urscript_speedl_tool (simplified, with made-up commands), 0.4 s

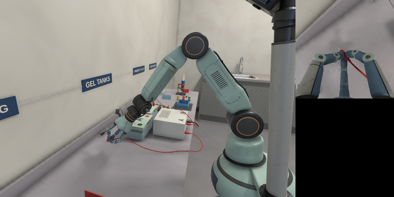R -177 450 756, -63 78 1, 76 60 25, 8, tips 0 -10 143, 12 4 144, -12 5 144. Base. Camera 542, 1 29 96, 100 -3 0

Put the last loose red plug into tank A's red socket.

speedl(in_tool([0.071, -0.012, -0.158, -0.30, 0.30, -0.63]), a=5)
rq_move(255)
set_thumb([0.000, -0.004, 0.002])
set_index([0.000, 0.000, 0.000])
set_middle([0.000, 0.000, 0.000])
set_base([0.000, 0.000, 0.000])
